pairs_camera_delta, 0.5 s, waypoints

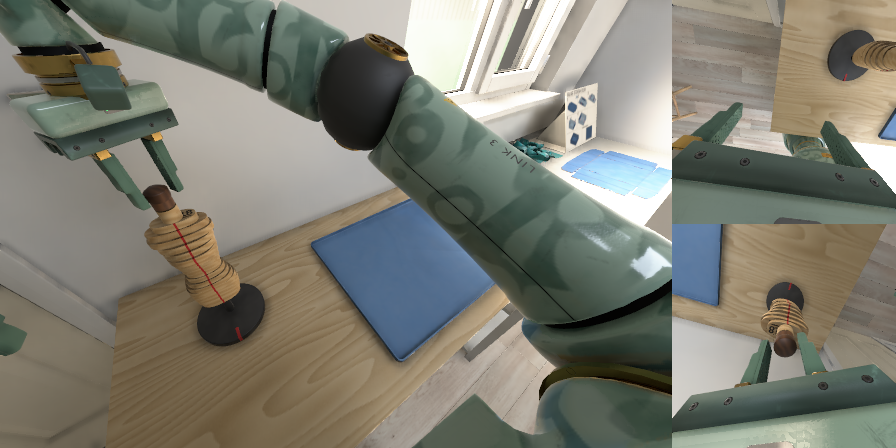R -245 -46 306, 0 74 67, -46 60 -65, 37. L -364 128 190, 0 74 67, 88 -31 35, 110. Base. Head -28 42. Camera 520, 0 -74 -67

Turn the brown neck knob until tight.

R: position x=-1 y=+0 z=+0 rotation rx=-0.1 ry=-17.3 rz=-15.6 | L: position x=+0 y=+0 z=+0 rotation rx=+0.0 ry=-0.1 rz=+0.1 | base forward=+0 left=+0 turn_left=+0.0
